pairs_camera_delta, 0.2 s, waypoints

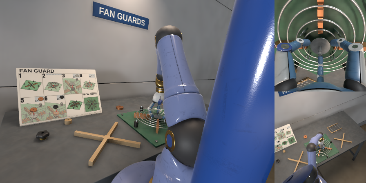R 129 147 870, -7 97 24, -78 -20 59, 61, tips 0 -39 142, 34 20 142, -33 19 141. Base. Camera 395, 10 -96 -25

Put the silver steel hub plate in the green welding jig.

position x=+1 y=-10 z=-3 grip=+1 thumb thumb_x=+0 thumb_y=+1 thumb_z=+0 index index_x=+0 index_y=+0 index_z=+0 middle middle_x=-2 middle_y=+1 middle_z=+0
